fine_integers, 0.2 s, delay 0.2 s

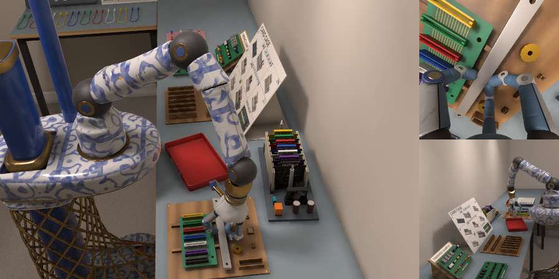R 405 -262 10, -17 5 -98, 99 2 -17, 13, tips 0 -30 133, 6 4 132, -5 4 132. Base. Camera 320 -1063 1003, 5 78 -63, 100 -9 -3
40474,-26153,976,-20886,-21311,1313,1284,0,-2996,13272,551,377,13150,-549,371,13183,0,0,0

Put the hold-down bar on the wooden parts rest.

40488,-26119,965,-20893,-21315,1308,1177,0,-3003,13373,652,377,13155,-650,371,13188,1,0,0
